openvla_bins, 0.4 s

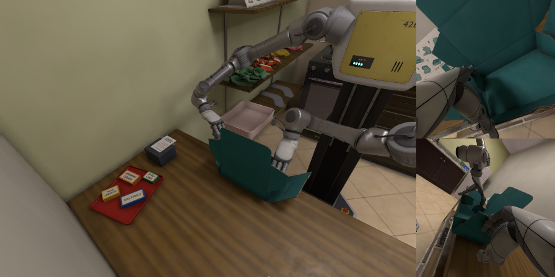R 57 -2 990, 18 93 31, 48 19 -86, 44, tips 14 21 134, 25 81 135, 6 81 136, -11 82 131. L 307 131 871, 9 75 66, 51 -60 61, 104, tips 9 11 132, 25 -142 112, 7 -144 112, -11 -143 108. Base. Camera 1599, -7 -77 -63

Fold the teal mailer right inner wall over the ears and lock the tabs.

144 131 111 128 117 128 108 128 128 128 128 128 128 128 128 128 128 128 128 128 128 128 128 128 128 255 128 128 128 128 128 128 128 128 128 128 128 128 128 128 128
